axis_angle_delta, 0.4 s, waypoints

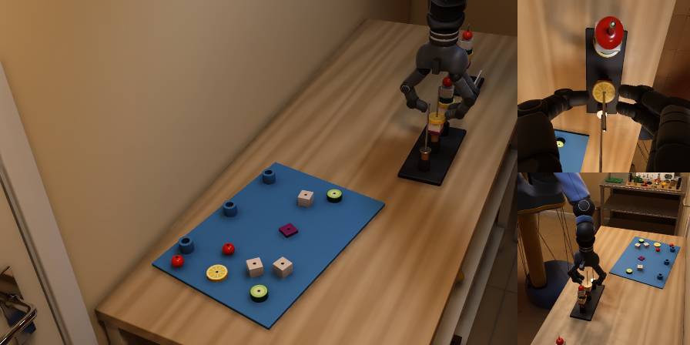R 85 -1066 118, 0 0 -100, -83 55 0, 41, tips 0 -33 159, 15 30 159, -15 31 160. Base. Camera 545 177 897, -3 -81 -58, -99 9 -8

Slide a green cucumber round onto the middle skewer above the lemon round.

position: 1.4 1.4 8.1; rotation: 1.00 -0.05 -0.04 0.1; gripper: 4.1; thumb: 0.0 0.1 0.0; index: 0.0 0.1 0.1; middle: 0.0 0.0 0.1
base: 0.0 0.0 0.0
